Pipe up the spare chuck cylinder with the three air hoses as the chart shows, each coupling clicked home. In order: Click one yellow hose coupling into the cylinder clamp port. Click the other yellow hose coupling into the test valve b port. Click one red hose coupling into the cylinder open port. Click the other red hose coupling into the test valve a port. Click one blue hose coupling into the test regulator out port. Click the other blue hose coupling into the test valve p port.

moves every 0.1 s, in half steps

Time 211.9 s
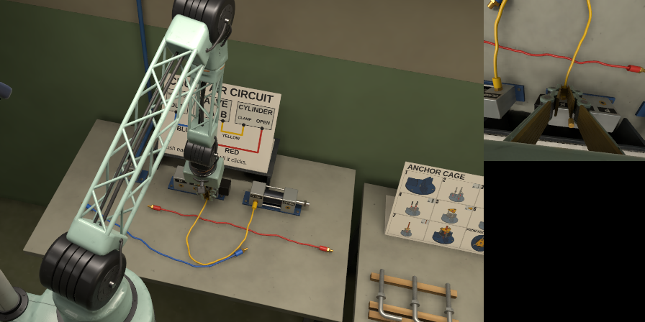C550 R487875520505597522402500521016e486675508

hold
R503500507
R501500502506500500509
R499500498
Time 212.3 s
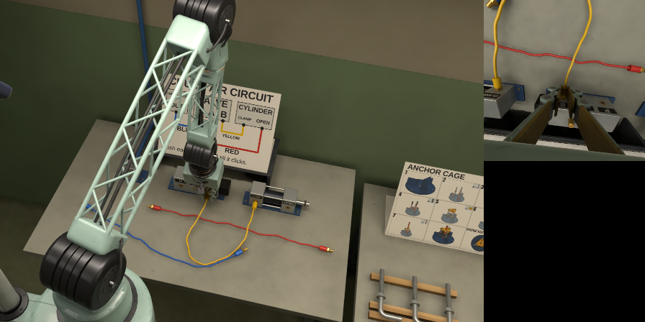C550 R487875520505597524402500521016e486675508

R498498496
hold
hold
hold
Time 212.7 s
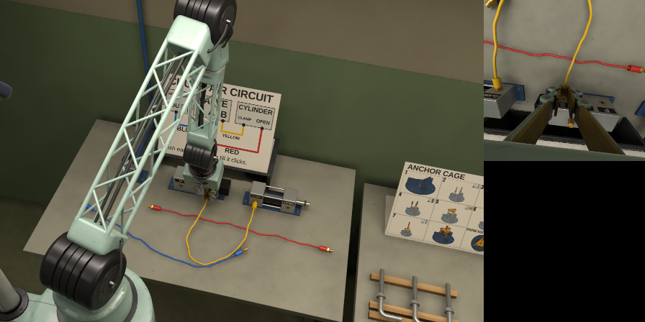C550 R487875520505597525402500521016e487675508

hold
hold
R500500500
R501500502500500500513
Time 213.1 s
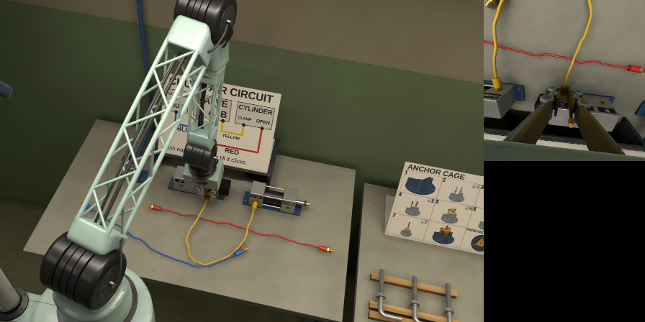C550 R487875520505597525402500521016e487675507

R502500504
hold
hold
R499496498
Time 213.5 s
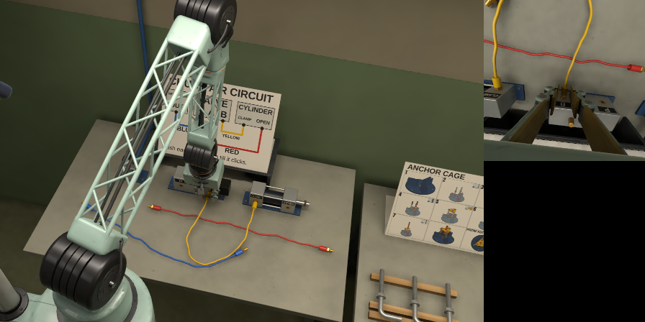C550 R487875520505597525402500521030e487675507

R501482491500502500500
R505464481500506500500
R520452465500516500500
R541450459502528499500
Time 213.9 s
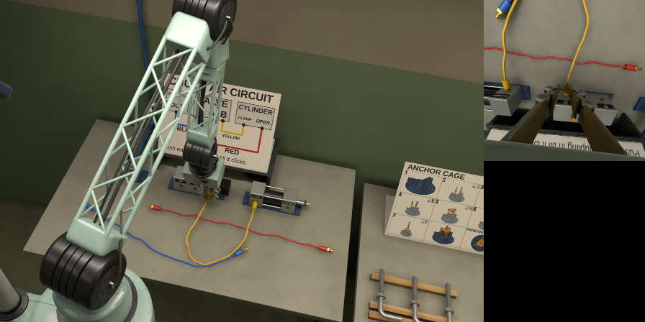C550 R489868516507597525404500526030e487668503

R563466458502534499500
R578486463502536499500
R586498466501540497500
R587500465501540497500
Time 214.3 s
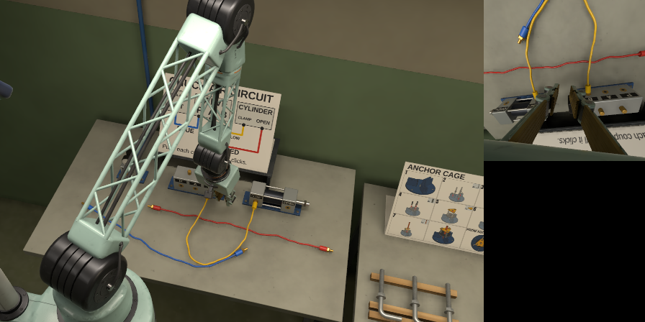C550 R505863508513596524414499551030e497664493

R586500466500540496500
R588502467500540496500
R587500470500540496500
R586500468500538496500
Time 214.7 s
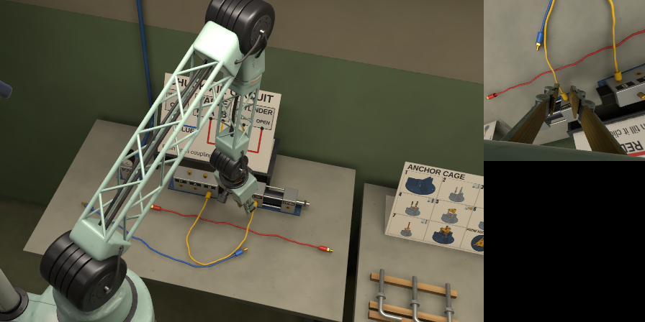C550 R523863501520596521433498574030e508664486

R586500468500538494500
R586500468498540494500
R586500466498540494500
R586500466500540494500
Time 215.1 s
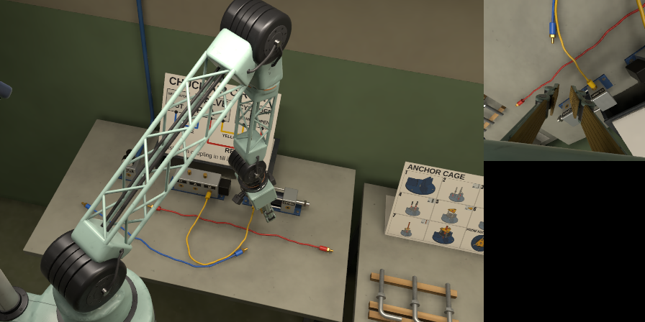C550 R542863494527595514457499590030e516665479

R586502468500540494500
R585500469498540494500
R586500468498540494500
R584502467498538494500
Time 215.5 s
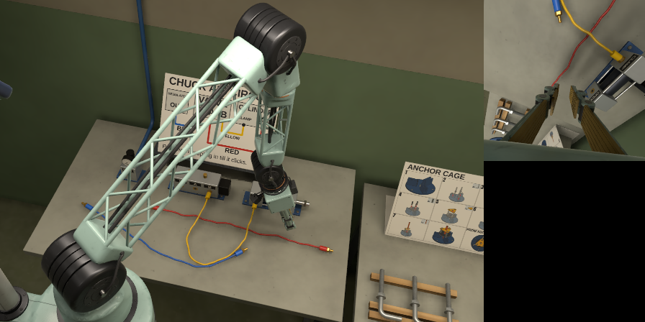C550 R561863487531595506485499599030e524666472

R586506466498538494500
R583508470498538494500
R576514470498536494500
R567520474498532494500
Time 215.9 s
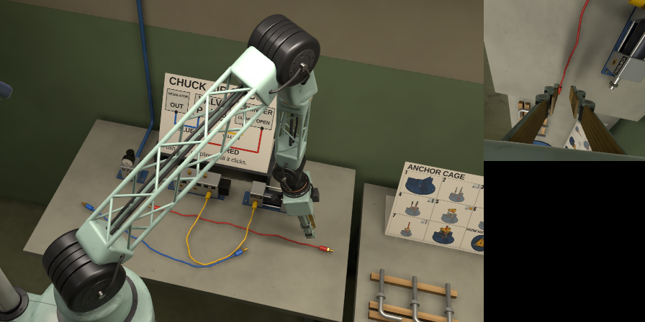C550 R578865480533594496512500599030e531670468

R552524480498524494500
R537522489498514494500
R520510496
hold
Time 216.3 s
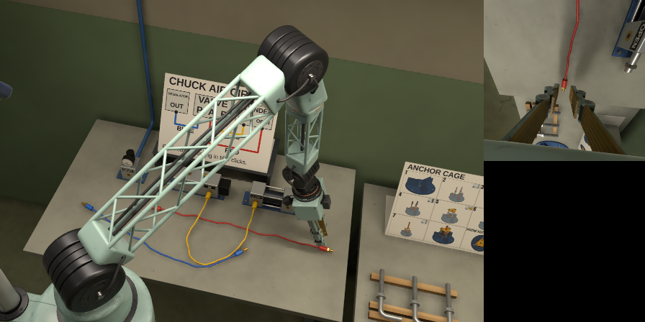C550 R587869477534594491525500597030e536675467

R501500502499500498500
hold
hold
R506520498
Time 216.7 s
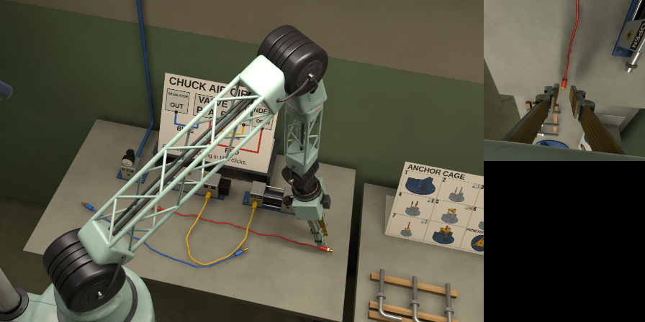C550 R587869477534593491525500597030e536675468

R511538495
R514552496500502500500
R510548498
R504540498
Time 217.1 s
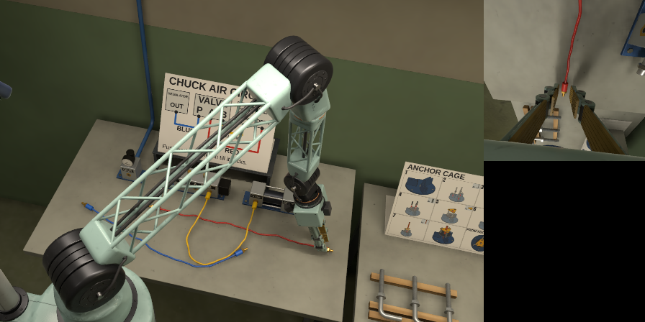C550 R589879476534594490526501597030e541684469

R503528501
R501514502
hold
R500502500
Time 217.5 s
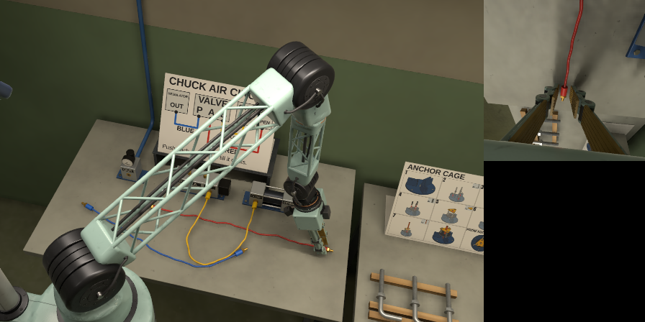C550 R589883476534593490526501597030e542688471

hold
hold
R500500500500500500471
hold
hold
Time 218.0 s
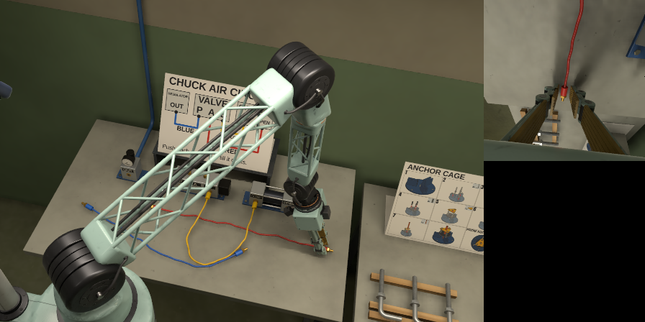C550 R589883476534593491526500597029e542688470

hold
hold
hold
hold
hold
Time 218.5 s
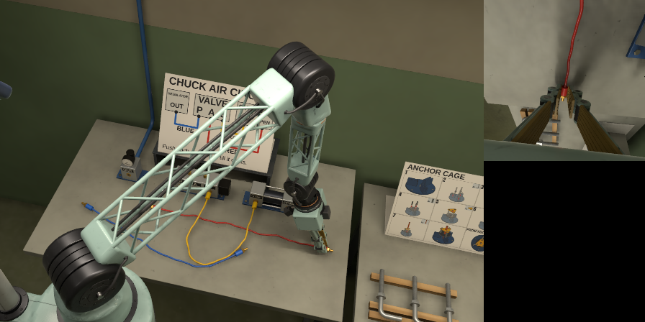C550 R589883476534593491525500597016e542688470

R496482502500494500500
R494466502500486500500
R491458504500476500500
R491462504501468502500
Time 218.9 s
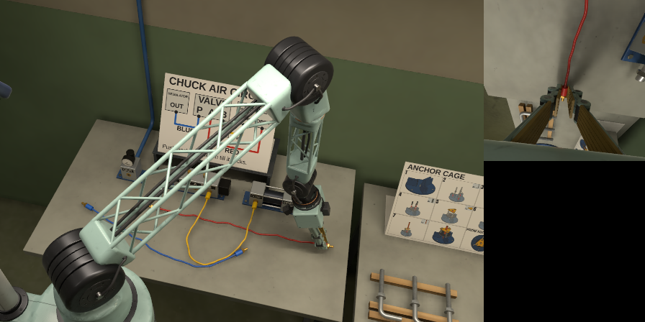C550 R588877477536593494515500599016e540682468

R487464505501464502500
R481464506501464502500
R478468509501464502500
R477472512501462502500
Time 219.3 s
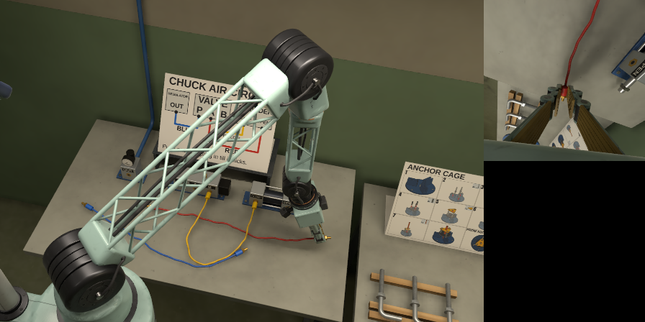C550 R584869478536593504488501599016e538674463

R471478512501462502500
R467480514501462502500
R465486515502462504500
R465492515502462504500
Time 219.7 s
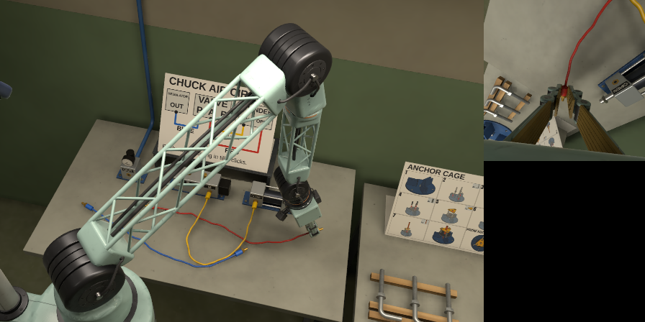C550 R577865481533594513460501592016e536669461

R463496515502464504500
R462498518501462502500
R462500518501462502500
R464502517503462503500
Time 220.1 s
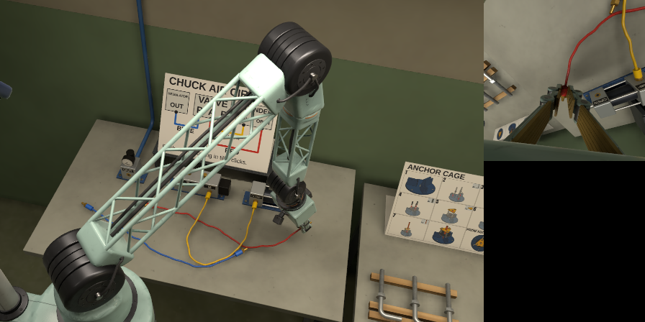C550 R569864485528594521436502577016e536668460

R464504517502462504500
R465508519502462504500
R469514524502462504500
R473518524502462504500
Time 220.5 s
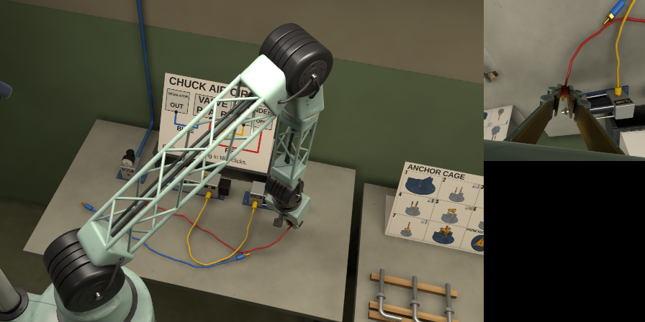C550 R562866489520594528417501556016e537669460

R478522525501462502500
R485526526501462502500
R492526523501466502500
R497524519503472501500
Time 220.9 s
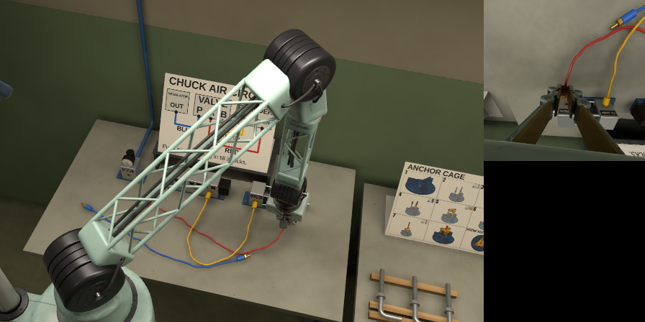C550 R558871494511594531405501531016e539674461

R501522517503480501500
R502520514503488501500
R501512508500494500500
hold
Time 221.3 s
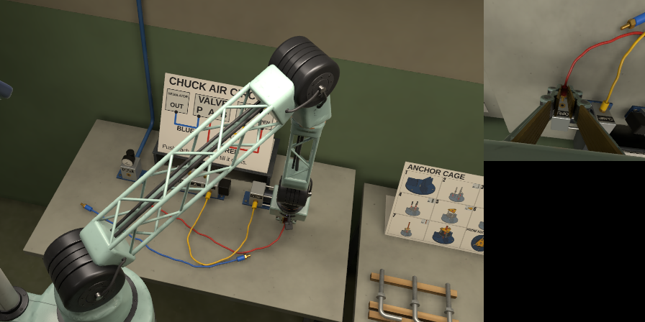C550 R558875497507594533402500521016e542678462

R500500500500500500500
hold
hold
R500498506
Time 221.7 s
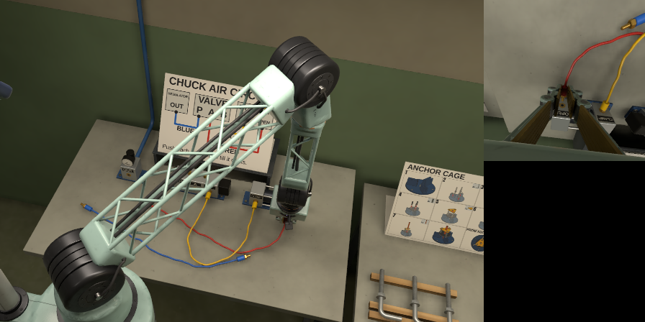C550 R558875497507594533402500520016e542678462

R501498513
R501500517
R501500519
R503500518
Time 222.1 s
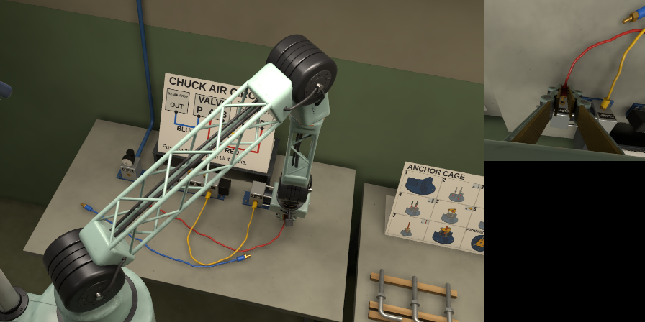C550 R558875500507594533402500521016e541678464

R505498517
R505500517502500499500
R504500520
R505498522
